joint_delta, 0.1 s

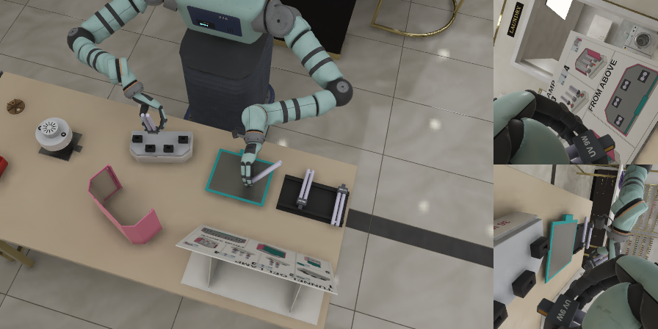R joints 70 55 -35 112 -120 62 105, 583 -61 142, 73 22 -65, -27 96 1, 27, tips 13 19 105, 20 58 106, 6 58 105. L joints 62 69 -49 117 24 -87 94, 651 283 108, 62 33 -71, -77 6 -64, 27, tips 13 -18 104, 20 -57 106, 6 -58 105. Torso joints 135. Base. Camera 1225 412 1406, -43 -11 -90, -29 96 2

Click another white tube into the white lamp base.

R452507519509497437457485t502521494i499488497m499491497 L531503464506491546426485t501480495i499510497m499509497 B500500500
